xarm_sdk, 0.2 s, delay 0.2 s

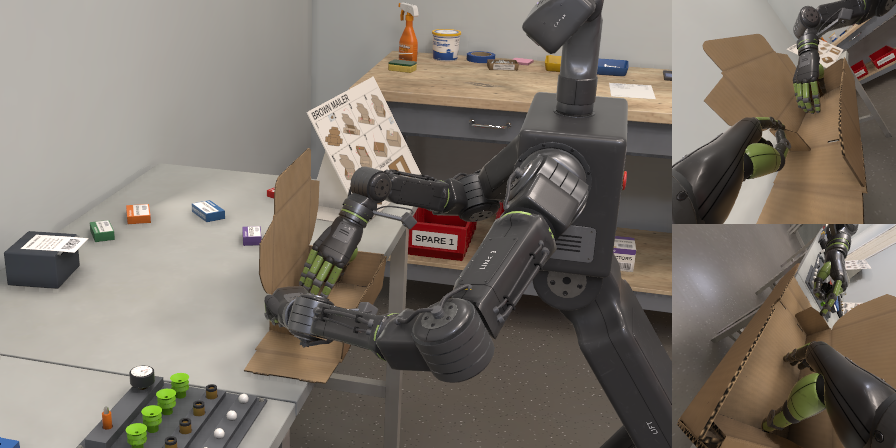R 463 -53 872, 32 -7 -95, 10 99 -4, 90, tips 14 -4 125, 21 101 126, 4 103 126, -13 103 122, -28 102 104. L 460 186 893, 26 -41 -87, -45 74 -49, 0, tips 33 -78 94, 29 -110 121, 5 -40 64, -10 -38 59, -22 -37 54. Base. Camera -28 1659 1704, 25 -90 -36, -96 -27 1
right.set_servo_cartesian([462.9, -53.1, 872.3, -177.3, 18.9, 175.0])
right.set_gripper_position(800)
right.move_thumb(14.5, -3.8, 125.4)
right.move_index(20.8, 100.5, 125.9)
right.move_middle(4.4, 102.7, 125.5)
right.move_ring(-12.8, 102.7, 121.6)
right.move_little(-27.8, 101.6, 103.8)
left.set_servo_cartesian([460.0, 186.5, 893.3, -150.7, 0.5, -148.3])
left.set_gripper_position(0)
left.move_thumb(32.8, -77.9, 94.4)
left.move_index(28.8, -110.3, 121.1)
left.move_middle(5.3, -40.2, 64.1)
left.move_ring(-9.9, -37.6, 58.6)
left.move_little(-21.9, -37.3, 54.2)
base.move(0.0, 0.0, 0.0)

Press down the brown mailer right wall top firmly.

right.set_servo_cartesian([462.6, -54.1, 863.3, -177.2, 18.8, 175.0])
right.set_gripper_position(850)
right.move_thumb(15.3, -16.9, 121.8)
right.move_index(20.8, 102.4, 125.8)
right.move_middle(4.4, 102.9, 125.6)
right.move_ring(-12.8, 102.8, 121.5)
right.move_little(-27.9, 101.5, 104.0)
left.set_servo_cartesian([457.9, 187.0, 884.2, -152.9, 0.7, -148.6])
left.move_thumb(32.8, -78.0, 94.5)
left.move_index(26.7, -88.3, 126.1)
left.move_ring(-9.9, -37.9, 58.9)
left.move_little(-21.5, -37.4, 54.3)
